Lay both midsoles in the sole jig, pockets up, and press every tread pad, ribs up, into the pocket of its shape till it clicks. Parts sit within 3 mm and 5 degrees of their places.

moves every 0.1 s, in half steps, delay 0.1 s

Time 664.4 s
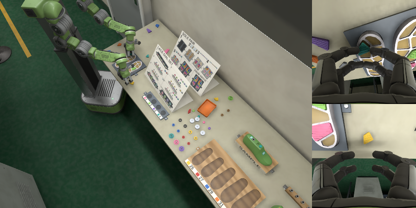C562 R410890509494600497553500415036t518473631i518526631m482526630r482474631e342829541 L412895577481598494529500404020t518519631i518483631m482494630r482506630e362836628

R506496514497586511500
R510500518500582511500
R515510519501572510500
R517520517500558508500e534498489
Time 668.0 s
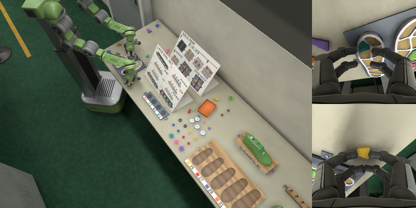C562 R414904514482598508458500409019t518481631i518517630m482507631r482493631e355826537 L412896577481598495527500404029t518522630i518478631m482478631r482522631e362836628

Rt500503499i500498499m500497499r500503499 Lt500497500i500503500m500504500r500496500
Rt500504498i500496498m500496498r500504498 L490500501t500495500i500505500m500505500r500495500
Rt500503498i500495497 L483500503i500505500m500505500r500495500
Lt500497500i500505500m500505500r500495500
Lt500498500i500505500m500505500r500495500
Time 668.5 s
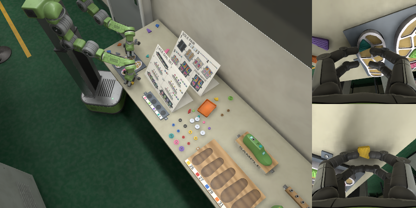C562 R414903514482598508458500409019t518483631i518518631m482506631r482494631e355826537 L410896578481598495527500404020t518518630i518482631m482482631r482518631e361837629

Lt500497500i500505500m500505500r500495500
L499500501t500497500i500505500m500505500r500495500
Lt500496500i500504500m500504500r500496500
L499502501t500496500i500503500
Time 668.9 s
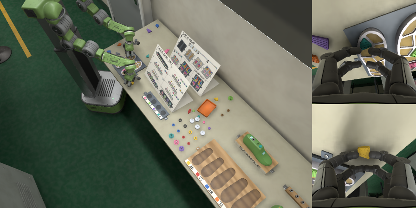C562 R414903514482598508458500409019t518483631i518518631m482506631r482494631e355826537 L410896578481598495527500404012t518515631i518487631m482488631r482512631e361837629

L499506501t500496500
L499512501t500499499i500503498m500503498r500497498
L497520503t500499499i500504498m500504498r500496498
Re501512499 L496530504i500501500m500501499r500499499e500504500
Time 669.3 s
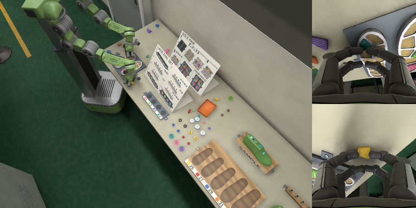C562 R414903514482598508458500409019t518483631i518518631m482506631r482494631e355826537 L410897577481598494527500404004t518510630i518491630m482491630r482509630e361837629

L493534507t500499501i500501501m500502499r500498499
L491538508
L491538508
Lt500501504
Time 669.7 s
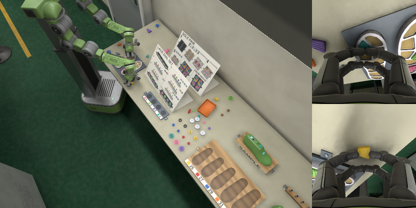C562 R414903514482598508458500409019t518483631i518518631m482506631r482494631e355828537 L410899577483598494527498404000t518508626i518494625m482493629r482507629e361837629

hold
hold
R501490501 L491526508
R501480501501498501500 L491516508t500505505i500495505m500496501r500504501
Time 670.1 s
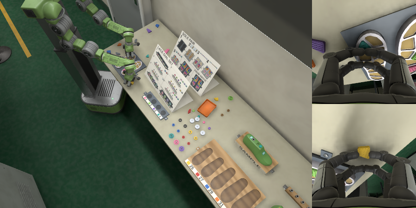C562 R414903514482598508458500409019t518483631i518518631m482506631r482494631e355827537 L410899577484599494527498404000t518508625i518494625m482493629r482507629e360838629

R500464503501494501500 L491494508t500512506i500487505m500488501r500512501
R496450507500486500500 L493474510501498507500t500515505i500482505m500484501r500516501
R490446518500468500500 L496458513499492504500t500514504i500484504m500487501
R486450525500450500500 L498454524499484501500i500492501
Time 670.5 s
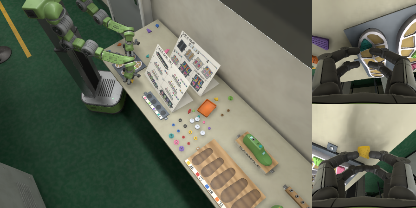C562 R414895515481598507466500406019t518483631i518518631m482506631r482494631e354825538 L410895578481598494529500404023t518520631i518481630m482481630r482519630e360836629

R484468532500436500500 L502468545501468501500t500502500
R487486538500426500500 L512484567501450501500i500499500
R488498539501422501500 L519496585500436500500
R491500540501420501500 L522502599500426500500
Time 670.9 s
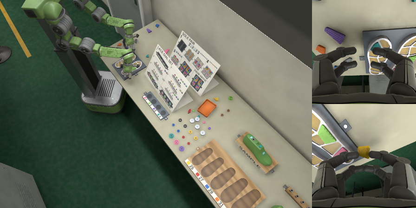C562 R411890522481598497515500401019t518483631i518518631m482506631r482494631e349824543 L412890589484598489555500416032t518524631i518476630m482476631r482524630e357836635

R491500542500418500500 L523504603501422501500
R491500542500418500500 L523506601501424501500
R494500542500420500500 L519514585500438500500
R497500542500420500500 L515522567501452499500
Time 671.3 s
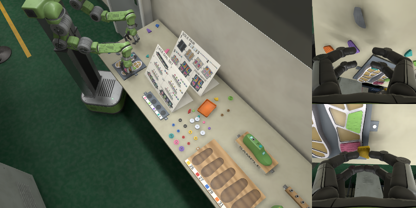C562 R410890530486598486569500428019t518483631i518518631m482506631r482494631e343828548 L417891610492598481591500458032t518524631i518476631m482476631r482524630e350840644

R498500544500420500500 L510526538503470500500
R500500545501418501500 L504526518503486500500
R501500550501418501500 L501520507
R499500551500420500500 L499510501
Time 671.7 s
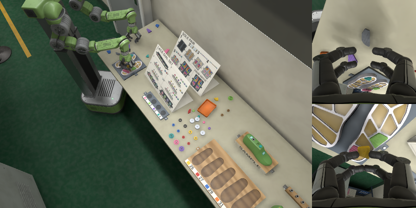C562 R410890540496598481598500480019t518483631i518518631m482506631r482494631e336832551 L419896618495598481597500476032t518524631i518476631m482476631r482524630e347843646

R499500554500420500500 L497504500
R498500555500420500500
R498500555501420501500
R498502552501426501500
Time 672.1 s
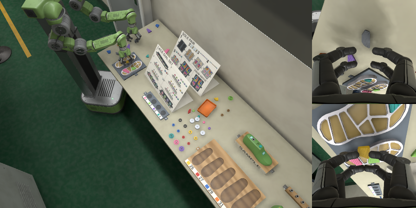C562 R411890552508598481592500539019t518483631i518518631m482506631r482494631e331836553 L419897618495598481597500476032t518524631i518476631m482476631r482524630e347844646

R498508547500436500500
R498514538501450499500
R498518524503470500500
R498520510501486501500
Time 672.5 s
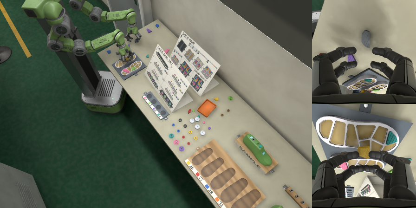C562 R411892561515598486567500574019t518483631i518518631m482506631r482494631e327838553 L419897618495598481597500476032t518524631i518476631m482476631r482524630e347844646

R497516503500496500500
R497510500
hold
hold
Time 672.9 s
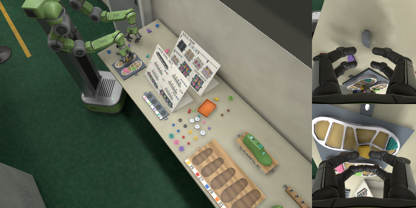C562 R411895562515598487565500576019t518483631i518518631m482506631r482494631e327840553 L419897618495598481597500476032t518524631i518476631m482476631r482524630e347844646

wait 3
R499500499 L499500499
hold
Rt500502500i500494497
hold
hold
R501500499500498500500 L501506507500498500500t500498500i500501500m500501500r500499500
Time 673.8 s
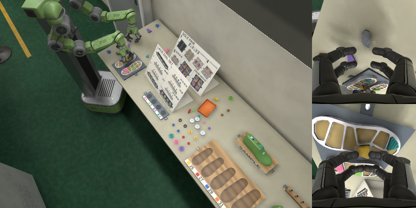C562 R411895562515598487565500576019t518482632i518517630m482506631r482494631e327840553 L419897617495598481597500476032t518524631i518476631m482476631r482524630e347844646

R503500500500496500500 L504514513500496500500t500496499i500504499m500504499r500496499
R501504501t500504498 L506522514t500497500i500502500m500502500r500498500
R500508500 L503524511500498500500t500499499i500502499m500502499r500498499
R499508499 L500520506t500499499i500503499m500503499r500497499
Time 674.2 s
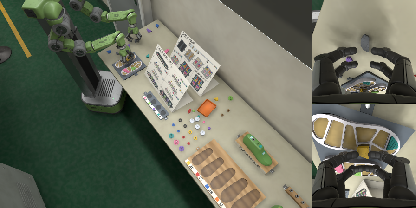C562 R411896562515598487563500577019t518482632i518517630m482506631r482494631e327840553 L420900620495598481598500478027t518521630i518478630m482479630r482521630e347845646

R497506500 L499516501t500501500i500501500m500501500r500499500
Lt500499499i500503499m500503499r500497499
L497502500t500500501i500499501m500499501r500501501
hold
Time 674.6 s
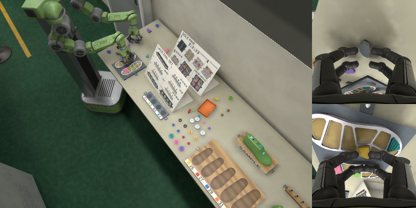C562 R412897562515598487563500577019t518482632i518517630m482506631r482494631e327840553 L420904620495598481598500478025t518521630i518480630m482480630r482520629e347846646

hold
Rt500503498i500497498m500497498r500503498 Lt500497500i500502500m500502500r500498500
Rt500501499i500499499m500499499r500501499 Lt500495500i500505500m500505500r500495500
R499500499501500499500t500499500i500501500m500501500r500499500 L499498501t500495500
R500498500t500498500i500501500m500501500r500499500 Lt500496500i500505500m500505500r500496500
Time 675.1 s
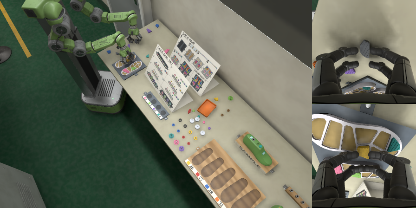C562 R411897562515598487563500577019t518482632i518517630m482506631r482494631e327840553 L420904620496598481598500478021t518518631i518481630m482482630r482518630e347846646

R499492501t500497500i500502500m500502500r500498500 Lt500497500i500505500m500505500r500495500
R499488501t500495500i500506501m500510500r500490500 Lt500502500i500500501m500505500
Rt500495499i500508500m500514500r500486500 Lm500505500r500495500
R499496499t500499499i500505500 Li500499499m500505500r500495500
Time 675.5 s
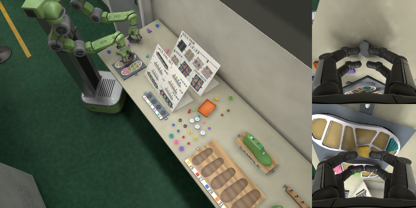C562 R412896562515598488563500577025t518479632i518519630m482510631r482490631e327840553 L420904620496598481598500478015t518516631i518484631m482488631r482513630e347846646

Ri500501500 Lm500505500r500495500
Ri500498500 L499500499499500499500m500505500r500495500
Lm500504500r500495500
Rt500501500i500498500 Lt500496499i500504499m500502498r500498498
